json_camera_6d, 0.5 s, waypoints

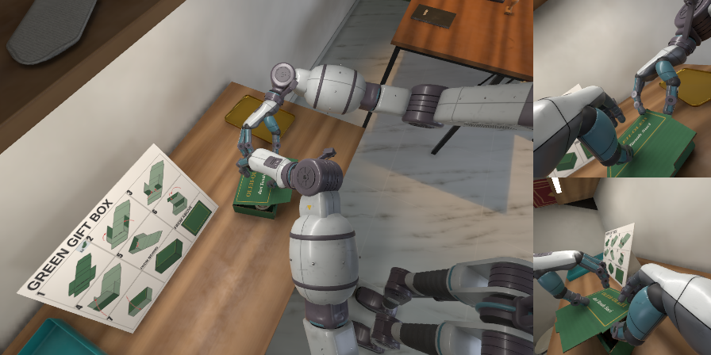R -8 -77 869, 20 97 16, -96 23 -16, 49, tips 22 23 152, 30 87 154, 6 98 154. L -19 -4 798, -21 35 91, 83 56 -3, 51, tips 22 -22 153, 30 -93 154, 5 -93 154. Base. Camera 830, -3 -50 -87
{"right": {"position": [-0.008, -0.077, 0.869], "rotation": [0.188, 0.121, -0.975, -0.961, 0.227, -0.157], "gripper": 0.049, "thumb": [0.022, 0.023, 0.152], "index": [0.030, 0.087, 0.154], "middle": [0.006, 0.098, 0.154]}, "left": {"position": [-0.019, -0.004, 0.798], "rotation": [0.521, -0.750, 0.406, 0.827, 0.561, -0.026], "gripper": 0.051, "thumb": [0.022, -0.022, 0.153], "index": [0.030, -0.093, 0.154], "middle": [0.005, -0.093, 0.154]}, "base": [0.000, 0.000, 0.000]}

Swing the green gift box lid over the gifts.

{"right": {"position": [-0.009, -0.080, 0.870], "rotation": [0.192, 0.132, -0.973, -0.949, 0.278, -0.150], "gripper": 0.046, "thumb": [0.022, 0.025, 0.153], "index": [0.030, 0.089, 0.154], "middle": [0.005, 0.093, 0.154]}, "left": {"position": [-0.018, -0.002, 0.799], "rotation": [0.520, -0.751, 0.407, 0.829, 0.558, -0.031], "gripper": 0.054, "thumb": [0.021, -0.019, 0.154], "index": [0.030, -0.093, 0.154], "middle": [0.005, -0.093, 0.154]}, "base": [0.000, 0.000, 0.000]}
